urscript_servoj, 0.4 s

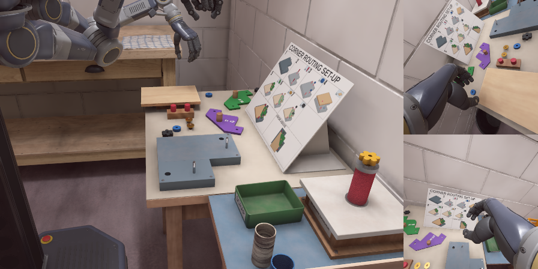R joints -50 78 34 104 -52 -100 3, 536 -87 414, 35 28 -89, 90 -38 24, 31, tips 15 24 124, 24 70 126, 7 70 125, -10 41 66, -21 39 60. L joints 55 67 -56 73 81 -85 -42, 559 315 178, 0 0 -100, -65 76 0, 40, tips 15 -19 124, 21 -75 125, 4 -75 125, -12 -75 122, -28 -77 109. Torso joints 573. Base. Camera 314 -985 572, 21 85 -49, 97 -23 2
servoj([-0.8649, 1.3665, 0.5905, 1.8142, -0.9039, -1.7474, 0.0604]) # right
rq_move(172) # right
set_thumb([0.015, 0.024, 0.124]) # right
set_index([0.024, 0.070, 0.126]) # right
set_middle([0.007, 0.070, 0.125]) # right
set_ring([-0.010, 0.041, 0.066]) # right
set_little([-0.021, 0.039, 0.060]) # right
servoj([0.9628, 1.1642, -0.9754, 1.2669, 1.4155, -1.4815, -0.7401]) # left
rq_move(148) # left
set_thumb([0.015, -0.019, 0.124]) # left
set_index([0.021, -0.075, 0.125]) # left
set_middle([0.004, -0.075, 0.125]) # left
set_ring([-0.012, -0.075, 0.122]) # left
set_little([-0.028, -0.077, 0.109]) # left
set_torso([0.573])
set_base([0.000, 0.000, 0.0000])

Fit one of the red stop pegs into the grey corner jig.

servoj([-0.7230, 1.2774, 0.3333, 1.7599, -0.6625, -1.7905, 0.5818]) # right
set_middle([0.006, 0.069, 0.125]) # right
rq_move(147) # left
set_thumb([0.014, -0.019, 0.124]) # left
set_little([-0.027, -0.077, 0.109]) # left
